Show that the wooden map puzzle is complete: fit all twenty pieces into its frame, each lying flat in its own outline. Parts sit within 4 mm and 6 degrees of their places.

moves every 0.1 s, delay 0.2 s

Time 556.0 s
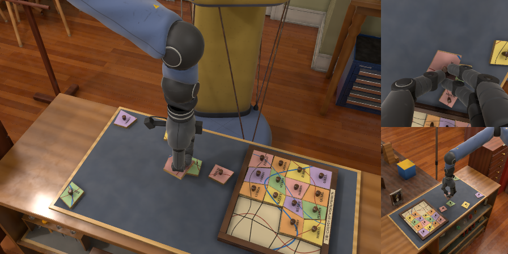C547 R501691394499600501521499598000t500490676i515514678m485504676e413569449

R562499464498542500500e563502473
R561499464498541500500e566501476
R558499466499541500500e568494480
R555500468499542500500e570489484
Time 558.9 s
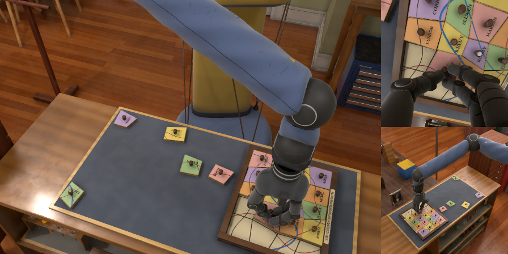C547 R553700363500600500599500486000t500488676i515515678m485506677e474575427

Ri500503500m500510501
Ri500501500
Rt500498500
hold
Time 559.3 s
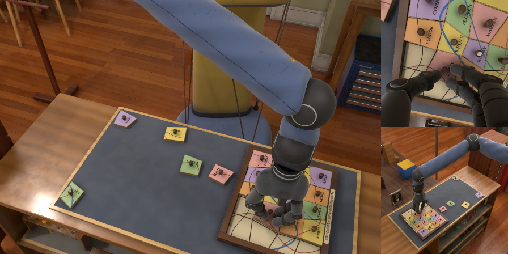C547 R553700363500600500599500486014t500481676i515520678m485515677e474575427

R501495501t500501500
R500490502m500501500
R496484506500497500500
R489481511500493500500i500499500m500499500
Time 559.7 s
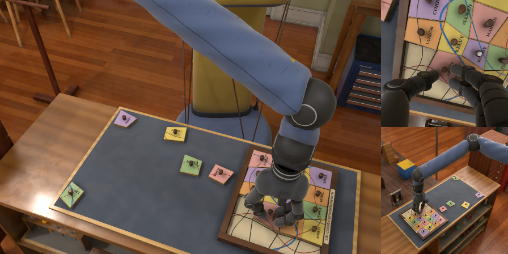C547 R553699363500600500599500486018t500479676i515520678m485518678e474575428

R477484521500486500500t500501500m500499500
R464491531500480500500t500500501m500500501e459484508
R457497538500477500500t500501500i500499500m500499500e453484511
R456497539501476500500m500500501
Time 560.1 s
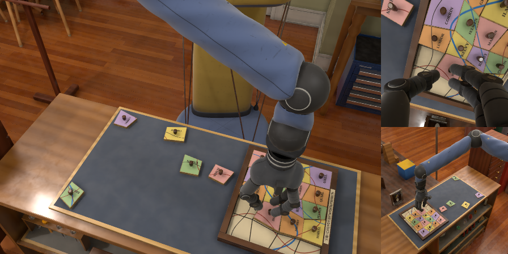C547 R548693367500600500600500497016t500480676i515519678m485518678e466569429

R457499539501476500500t500503499i500498499m500498499
R457498539501476500500t500501500i500499500m500499500
R457499539501476500500t500502499m500498499
R456499539501476501500t500504499i500497499m500496499e456490520
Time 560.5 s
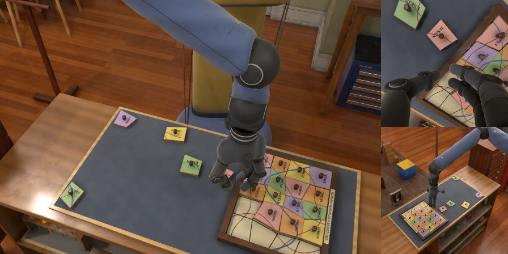C547 R530692383500600499595500530015t500481676i515518678m485518678e445562435

R461501535501476501500t500506498i500495498m500495498e465490518
R469503529501477500500t500504499i500496499m500496499
R479506520501480500500t500497501i500502501m500502501
R488507511501486501500t500495502
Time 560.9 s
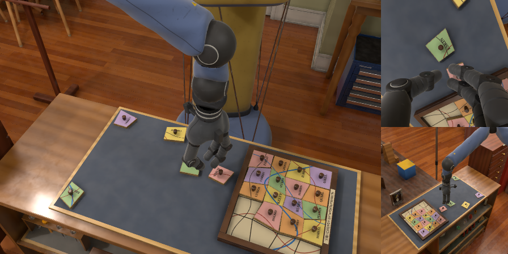C547 R512693399500600499579501561008t500485675i515515677m485515677e426558443

R496505505501492501500
hold
hold
R500498501500500500500m500501500
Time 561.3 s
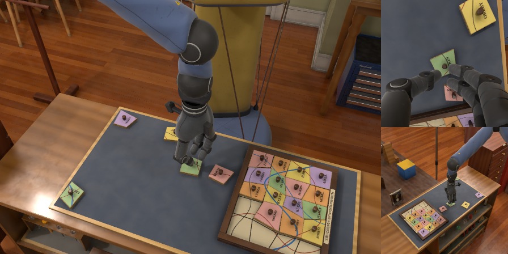C547 R505696404500600500564500577012t500482676i515517678m485516678e421557446

hold
R501499501
R501503500
R501508500
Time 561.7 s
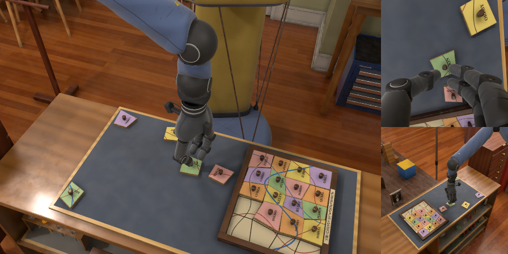C547 R505696405500600500563500578013t500482677i515517678m485517678e421557447

R500512500
R500514500
R501511501
R501507501t500502500i500499500m500499500
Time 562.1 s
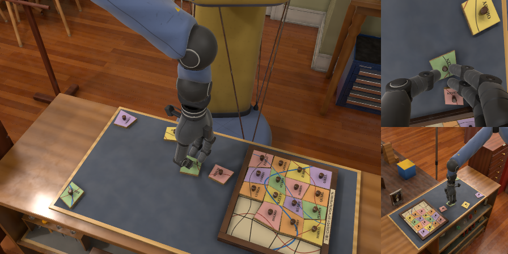C547 R505699404500600500563500578013t500482677i515517678m485517678e421560446

R501503501499500499500t500505500i500496500m500495500
R501500501e498500501
Rt500505500i500501500m500495500
Rt500505500i500501500m500495500
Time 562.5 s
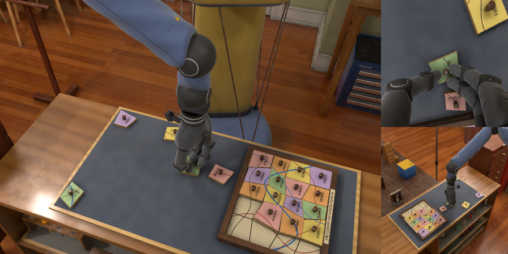C547 R505703404500600500563500577011t500483677i515517678m485516678e421562445

Rt500505500m500495500
Rt500499500m500495500
Rt500502499i500496499m500499499
Rt500505497i500493498m500498498
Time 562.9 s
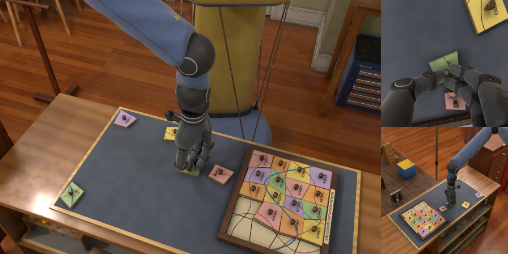C547 R505703404500600499563500577003t500488677i515517678m485510678e421561445

Rt500509496i500491497m500496497
Rt500509496
R501498501
hold
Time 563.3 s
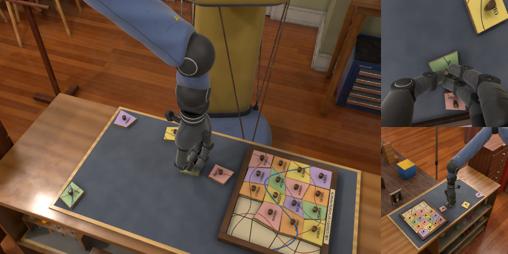C547 R505703404501600500563500577000t500489676i515516678m485506676e421562445

R501494501
R501489501
R503480499500505501500
R506472496500513501500
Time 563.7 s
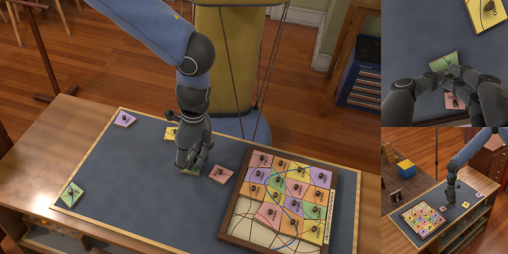C547 R505702404501600500563500577000t500490676i515516678m485505675e421561446

R514473487500524500500
R524482477500534500500e520502489
R531491471501540500500e531508483
R534496468500541500500
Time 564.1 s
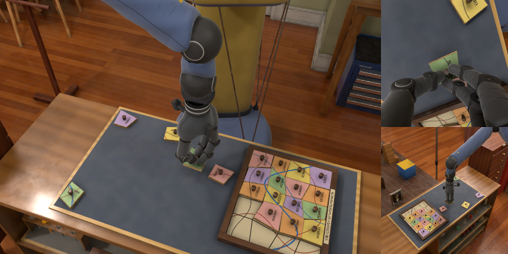C547 R509692400501600499580500559000t500490676i515516678m485505675e422558446

R532499469500541501500
R532499470500541501500
R532498469499542500500e534517485
R532499469499542500500e535518486
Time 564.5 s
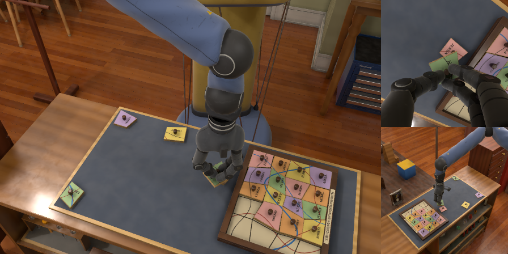C547 R522691387500600501600500504000t500490676i515516678m485505675e435562439

R531503471499541500500e536518487
R528508475499541500500e537509489
R518510483499534500500e528508492
R508510493499525500500e512511496
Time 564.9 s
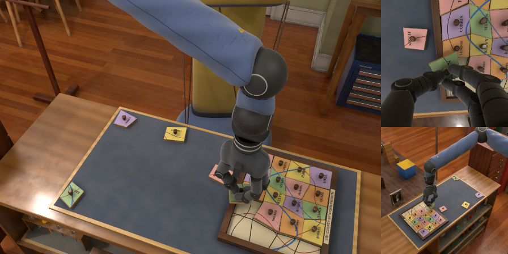C547 R535692374500600501584500446000t500490676i515516678m485505675e450569433

R501508500499515500500
hold
hold
hold
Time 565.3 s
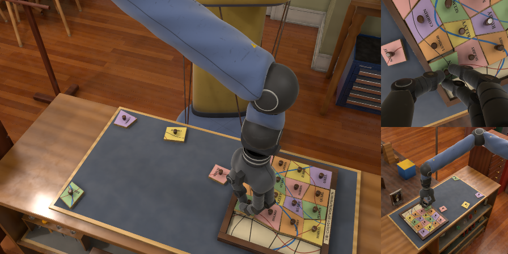C547 R538696370500600501563501422000t500490676i515516678m485505675e457572431

hold
hold
R500499503500497500500
R499500504500494500500
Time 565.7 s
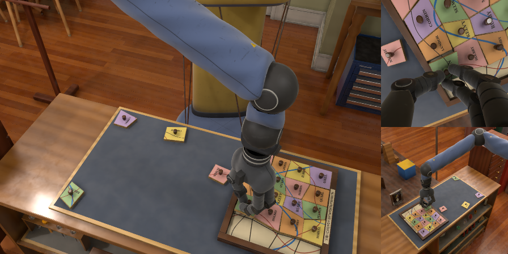C547 R538696370500600500563500422000t500490676i515516678m485505675e457572431

Rt500507498i500491497
R501500502
R501503501
R501506501
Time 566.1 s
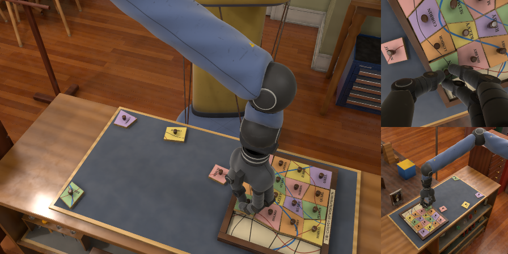C547 R537697371500600500567500426000t500490676i515516678m485505675e456572431

R501505502500499500500t500507497i500490496m500498500
R501502503
R501501502
R501501501
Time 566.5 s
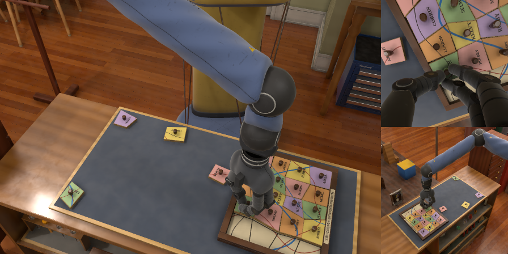C547 R538699371500600500568500426000t500490676i515516678m485505676e456573431

R501501501
hold
hold
Rt500504498i500495498
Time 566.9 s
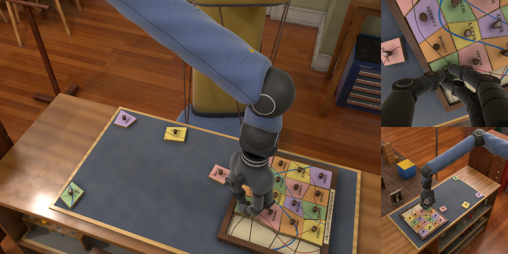C547 R538700371500600500568500426000t500489676i515517678m485504676e456574431

Rt500499500i500499500m500499500
Rt500498500i500501500m500502500
Rt500497500i500503500m500503500
Rt500496500i500504500m500505500
Rt500491500i500508500m500511501
Rt500490500i500508500m500511501
Rt500490501i500508501m500509502
Rt500493501
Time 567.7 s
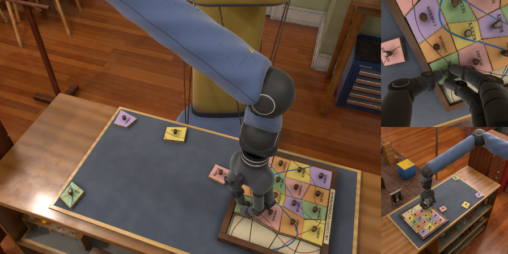C547 R538700371500600500568500426010t500484676i515521678m485511676e456574431

Rt500497501i500500501m500503501
R501497501t500501500i500496500
R501492501i500495500
R498486505t500501500i500499500
R494480513t500504499i500498499m500497499
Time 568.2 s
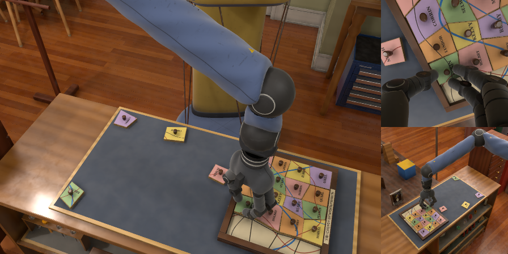C547 R538700371500600500568500426022t500477677i515524678m485518678e456574431

R489482521500499500500t500503500i500497500m500498500
R485488528t500502500i500498500e475490508
R482496532500498500500t500504499i500495499m500497499
R482498534t500499500i500499500m500500501
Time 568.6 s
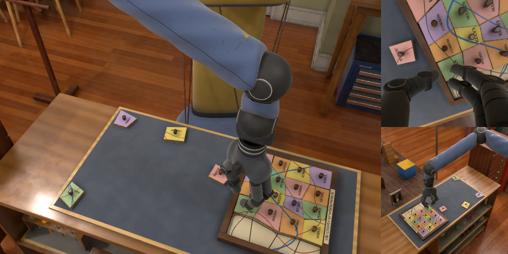C547 R535693376500600500568500427016t500480676i515521678m485517678e450570432

R482500533t500503499i500497499m500498499
R483503532501499501500t500499501i500499501m500501501
R486506527t500501500i500499500m500499499
R491507517501499500500t500504499i500497499m500497499
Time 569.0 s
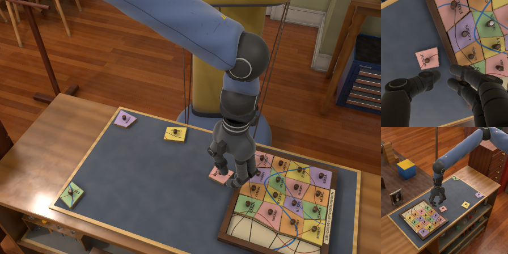C547 R527693389500600499569499428013t500482676i515518677m485516678e438568437

R496505509t500499500i500500501m500501500
Rt500499501i500500501
Ri500501501
hold
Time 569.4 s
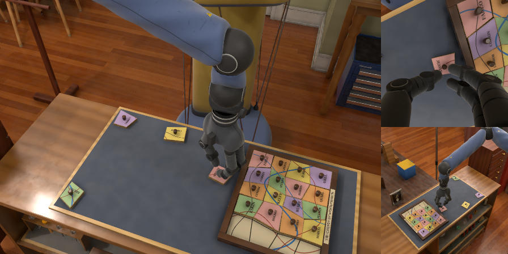C547 R523696397500600500570500429008t500484675i515516677m485515677e432570439

hold
R500504501e502502499
R500509501
R500513501499500500500
R500514501
